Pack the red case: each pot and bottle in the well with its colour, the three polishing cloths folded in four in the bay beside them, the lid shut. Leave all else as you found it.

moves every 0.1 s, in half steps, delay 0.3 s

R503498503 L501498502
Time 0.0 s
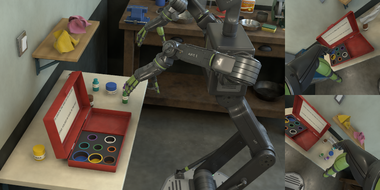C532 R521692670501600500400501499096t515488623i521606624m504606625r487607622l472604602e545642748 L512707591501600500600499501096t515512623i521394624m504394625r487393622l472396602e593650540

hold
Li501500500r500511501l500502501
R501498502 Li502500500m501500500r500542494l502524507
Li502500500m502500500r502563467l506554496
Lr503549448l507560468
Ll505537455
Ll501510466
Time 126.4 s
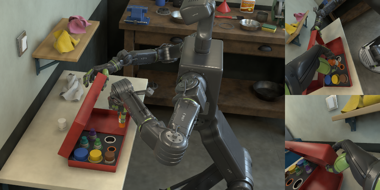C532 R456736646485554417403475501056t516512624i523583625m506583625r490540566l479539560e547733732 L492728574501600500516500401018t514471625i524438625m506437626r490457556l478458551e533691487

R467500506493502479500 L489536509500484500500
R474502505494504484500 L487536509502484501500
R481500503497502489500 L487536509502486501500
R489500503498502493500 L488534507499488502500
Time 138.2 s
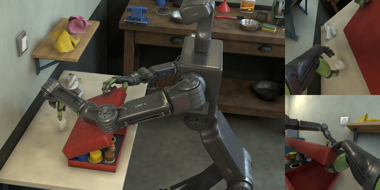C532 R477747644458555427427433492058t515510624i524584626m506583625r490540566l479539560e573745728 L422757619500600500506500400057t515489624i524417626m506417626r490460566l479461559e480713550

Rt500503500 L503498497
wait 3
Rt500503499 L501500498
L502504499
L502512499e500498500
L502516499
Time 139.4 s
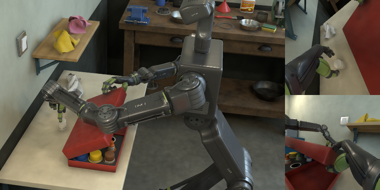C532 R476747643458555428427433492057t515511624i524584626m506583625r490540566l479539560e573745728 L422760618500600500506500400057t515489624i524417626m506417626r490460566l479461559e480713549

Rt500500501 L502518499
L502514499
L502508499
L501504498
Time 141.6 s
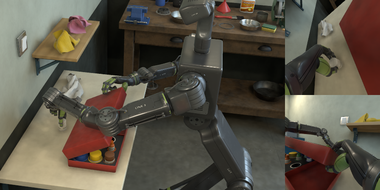C532 R476747644458555428427433492059t515510625i524584626m506583625r490540566l479539560e573745728 L422768619500600500506500400030t515477624i524432626m506432626r490460562l479461556e482717551

L502492499i498509497r500499497l500499498
L501484498
L499474498
L499464496r499499499l500499499
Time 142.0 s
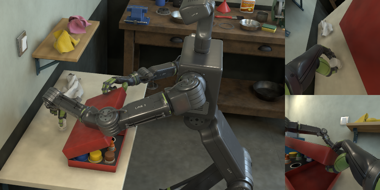C532 R477747644458555427427433492059t515510625i524584626m506583625r490540566l479539560e573745728 L422768619500600500506500400030t515477624i525433626m507432626r491460559l479461553e482717551

L499456496
Rt500503500 L499450496
L499444496500502500500r500499499l500499499
Rt501503499 L502442492
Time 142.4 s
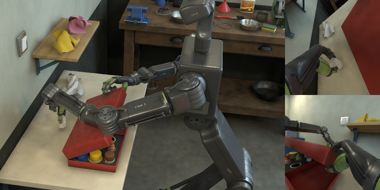C532 R477747644458555428427433492059t515510625i524584626m506583625r490540566l479539560e573745728 L422762618500600500506500400030t515477624i524433625m507432626r490459557l479459552e481715550

L505436483500504500500
L507430475500506500500
L511422468500508500500e496460478
L518420463501508498500
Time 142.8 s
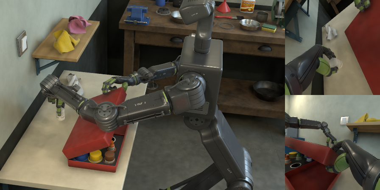C532 R477747644458555428427433492058t515510624i524584626m506583625r490540566l479539560e573745728 L421752618500600500505500400030t515477624i524433625m507432626r490458556l478458551e480710549

L524424457500508500500
Rt500501501 L534432457500506500500
L547442455
L561450452
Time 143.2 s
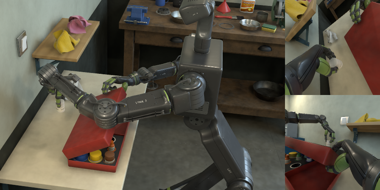C532 R476747643458555427427433492058t515511624i524584626m506583625r490540566l479539560e573745728 L424735610500600500500500400030t515477624i524433625m507432626r490458556l478458551e479703544

L574462450501498498500
L582468450501496498500e540500422
L586472451501496498500e544494423
L586472451500496500500
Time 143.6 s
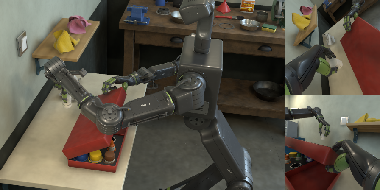C532 R477747643458555427427433492059t515510625i524584626m506583625r490540566l479539560e573745728 L435723600500600500498500400030t515477624i524433625m507432626r490458556l478458551e483700532

L583472452500496500500
L585474453501494498500
L585478455501494498500
L586484457501496498500
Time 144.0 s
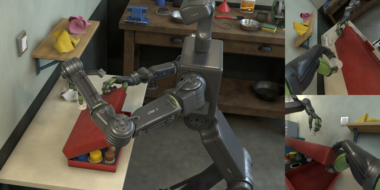C532 R477747643458555428427433492059t515510625i524584626m506583625r490540566l479539560e572745728 L452718590499600500501500400030t515477624i524433625m507432626r490458556l478458551e492699515

Rt501503500 L585494461501496498500
L584500465501494498500
R498496501499502498500 L581504468
R496492501499500496500 L576508473501496498500
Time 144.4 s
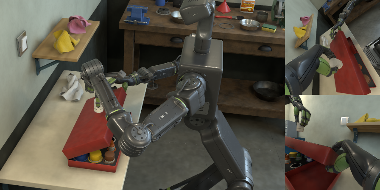C532 R477747643458555428427433492059t515510625i524584626m506583625r490540566l479539560e572745728 L471714580499600500505500400030t515477624i524433625m507432626r490458556l478458551e505697502

R489486501496500491500 L562510479
R482482504495500486500 L545510485500498500500
R476478506495500482500 L527514493
R469476506493500479500 L515516498
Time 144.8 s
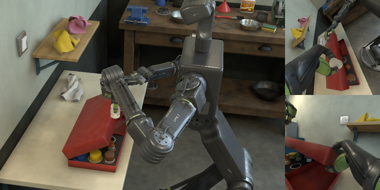C532 R476747643459555427426434492058t515510624i524584626m506583625r490540566l479539560e572745728 L485715574500600500508500400030t515477624i524433625m507432626r490458556l478458551e521694491

R467476506492500477500e453478512 L508516502
R465478505492500477500e453476512 L505516503
R465480505492500477500 L505516503
R465480505491500479500 L505516503500498500500
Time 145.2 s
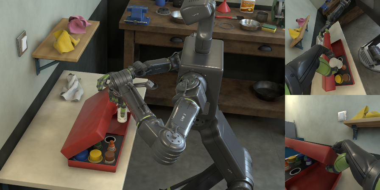C532 R471742644467556424417445495058t515510624i524584626m506583625r490540566l479539560e565742730 L493719572500600500509500400030t515477624i524433625m507432626r490458556l478458551e530691487

R465482505491502479500 L502518507500494500500
R465486507492502477500 L498522514500492500500
R465490507492502477500 L494526521500486500500
R465492507492502477500 L488530528500480500500
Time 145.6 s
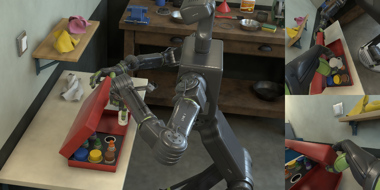C532 R464739645476556421410458497058t515511624i524584626m506583625r490540566l479539560e555738732 L493722573500600500510500400030t515477624i524433625m507432626r490458556l478458551e532691487

R463494507492502477500t500501500 L484534535500474500500
R463494507491502479500 L481536538500470500500
R463496507493502479500t500500499 L481536538502470501500e464520519
R465498507494502478500t500499500 L481534538501470502500
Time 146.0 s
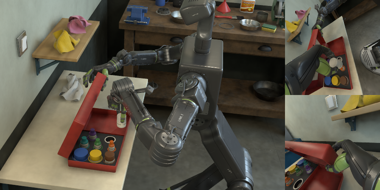C532 R457736646484555418404474501057t516512625i524584626m506583625r490540566l479539560e547735731 L492728577501600500520500402030t515477624i524433625m507432626r490458556l478458551e529693488

R465500507492504477500 L482534537499470502500
R465504507491504479500 L484536537500470500500
R467506506493504481500 L484536535500472500500
R474504505495502482500 L484534529499478502500
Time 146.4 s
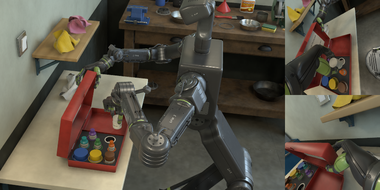C532 R448736647493551414400493503057t515511624i524584626m506583625r490540566l479539560e539732728 L486737586500600500543500410030t515477624i524433625m507432626r490458556l478458551e521699492

R482502504497502487500i500498499 L486534521499484502500
R489500501498502493500 L489534511499490502500
L490534506500494500500
R502498501501500498500i500498500 L491530502
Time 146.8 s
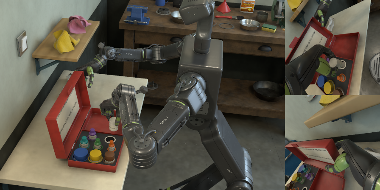C532 R441737648499547412400507505058t515511624i524585626m506583625r490540566l479539560e532731725 L482746592500600500559499419030t515477624i524433625m507432626r490458556l478458551e512706498

L494530500
Ri500498500 L496528499
R502498501 L498524499
Ri500498500 L500518500
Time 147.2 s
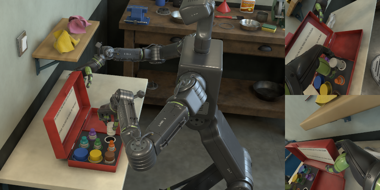C532 R440738648500547412401510506058t515511624i524584625m506583625r490540566l479539560e531731724 L480753594501600500562499422030t515477624i524433625m507432626r490458556l478458551e511711500

Ri500498500 L502512501
L502506501
L504502501t503482496r500499500
hold
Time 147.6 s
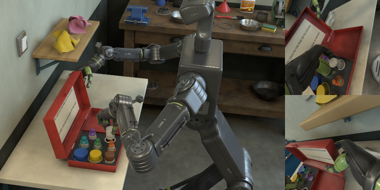C532 R440738648500547412401510506058t515511624i524584625m506583625r490540566l479539560e531731724 L479758593501600500562499422030t515477624i524433625m507432626r490458556l478458551e512713500

Ri500498501
hold
Ri500497500
Lt500481495m499508497
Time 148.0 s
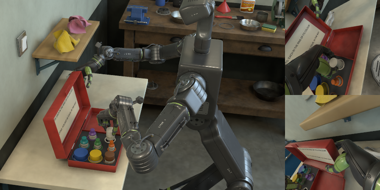C532 R439738648500547412401510506058t515511624i524584625m506583625r490540566l479539560e531731724 L479759594501600500562499422030t516477624i524433625m507433626r490457556l478458551e512713500

R504498499
R505498497 L501498502
hold
hold
hold
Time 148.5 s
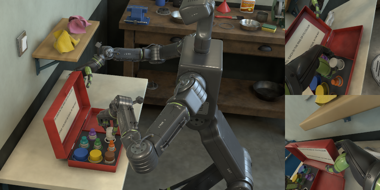C532 R440738648499547412401510506058t515511624i524583625m506583625r490540566l479539560e531731724 L479759594501600500562499422030t515477624i524433625m506433626r490457556l478458551e512713500

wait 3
Ri499497500 L502500499
L501502498
L500506500
L502508501
L502510501
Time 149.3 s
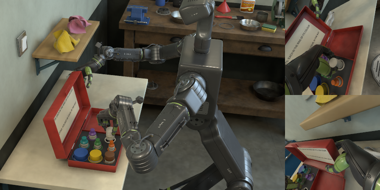C532 R440738648499547412401510506058t515511624i524584625m506583625r490540566l479539560e531731724 L479759594501600500562499422030t515477624i524433625m506433626r490457556l478458551e512713500

L502510501
L504512501
L504512501
Ri500496500 L502512501
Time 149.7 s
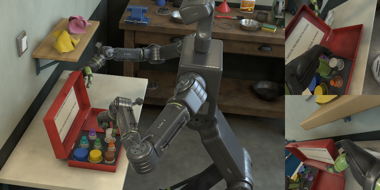C532 R440738648499547412401510506058t515511624i523584625m506583625r490540566l479539560e531731724 L479761594501600500562499422030t515477624i524433625m506433626r490457556l478458551e513714500

L502512501
L502512499
Ri500496500 L502510499
L502508501
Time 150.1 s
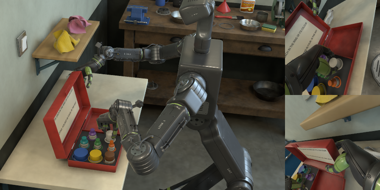C532 R440738648499547412401510506058t515511624i523584625m506583625r490540566l479539560e531731724 L479764594501600500562499422030t515477624i524433625m506433626r490457556l478458551e513715500

L502504501
L502502501
Lt500482496
Ri500497500
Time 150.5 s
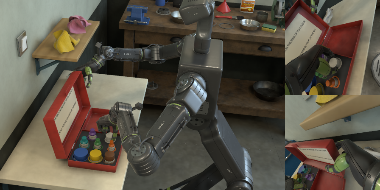C532 R440738648499547412401510506058t515511624i524583625m506583625r490540566l479539560e531731724 L479767594501600500562499422030t515477624i524433625m506433626r490457556l478458551e514716501

hold
hold
Lt500491498i499504499m500504499
Lt500499500i500500501m500500501
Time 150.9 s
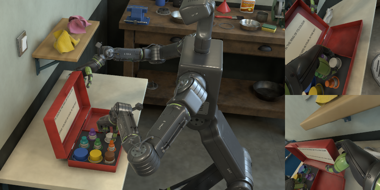C532 R440738648499547412401510506058t515511624i524583625m506583625r490540566l479539560e531731724 L479767594500600500562500422030t515477624i524433625m506433626r490457556l478458551e514717501

Lt500502500i500498500m500498500
Lt500504500i500496500m500496500
Lt500509500i500489499m500489499r500501502l500501501
Lr500500504l501503503
Lt501503500i500494500r500501504l500501504
Ri500497499 Li500499500m500499500r500503504l500501503
Lr500502504l500499504
Lr500502503l501501504
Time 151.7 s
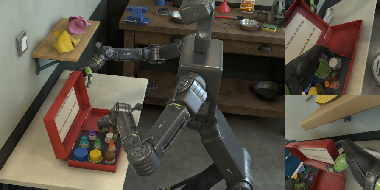C532 R440738648499547412401510506058t515511624i524583625m506583625r490540566l479539560e531731724 L479768594501600500562499422049t514486625i524422625m506422625r490458558l478460552e514717501

Ri500497500 Lr500500502l501501504
Lr500500502
hold
L502496501r500500502
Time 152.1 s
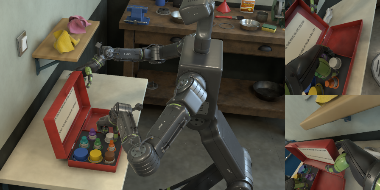C532 R440738648500547412401510506057t515511624i524583625m506583625r490540566l479539560e531731724 L479768594501600500562499422050t515486624i524421625m506421625r490460563l478460557e514717501

Ri500497501 L502492501
R502498501 L502484501
R499498502 L502476501
R500498500498500499500 L504468501
R498500499 L504462501e490480497
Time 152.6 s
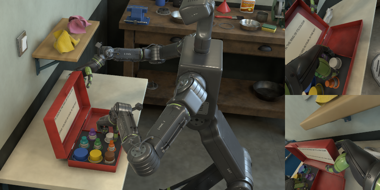C532 R440738648500547412401510506058t515511624i524583625m506583625r490540566l479539560e531731724 L479767594501600500562499422050t515486624i524421625m506421625r490460566l479461560e514717501

R498500501499500498500i500499500 L504454501
R498500501 L503448503
R498500501501502498500i500501500 L505444505500498500500
R498500501i500502500 L506440508
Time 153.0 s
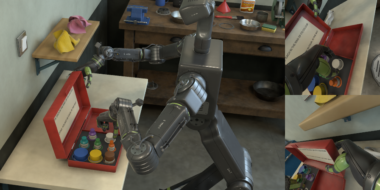C532 R439738648500547412401511506057t515511624i524582626m506583625r490540566l479539560e530731723 L479762594501600500562500422050t515486624i524421625m506421625r490460566l479461560e512714500

R498500501 L508440508500498500500
R498500501499500498500 L508438508500496500500
R498500499 L508442508
R498498499 L507450506
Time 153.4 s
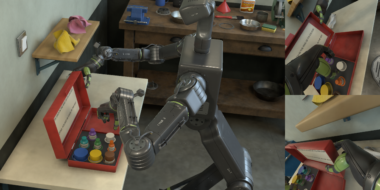C532 R438738648500546411401512507057t515511624i524582626m506583625r490540566l479539560e530731723 L480751594500600500563500422050t515486624i524421625m506421625r490460566l479461560e510710501

R500498500 L507462506
L505474503500498500500
L503484503
R502498501
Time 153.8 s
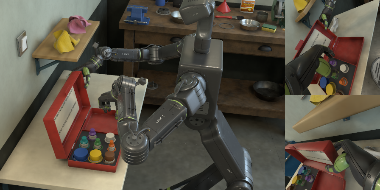C532 R437739648500546411401513507058t515511625i524583626m506583625r490540566l479539560e529731722 L481738596500600500564500423050t515486624i524421625m506421625r490460566l479461560e505706503

hold
hold
R503498505t500499500i500501500m500501500
R503498511t500498500
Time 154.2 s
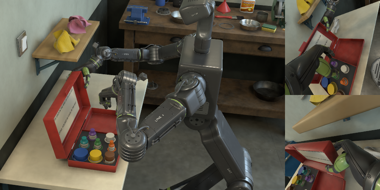C532 R437739648500546411401513507058t515511625i524583626m506583625r490540566l479539560e529731722 L481734597500600500565500424050t515486624i524421625m506421625r490460566l479461560e504705504

R504498522
R507498529i500502500m500502500
R507498537
R509498542m500501500
R511498542502500501500
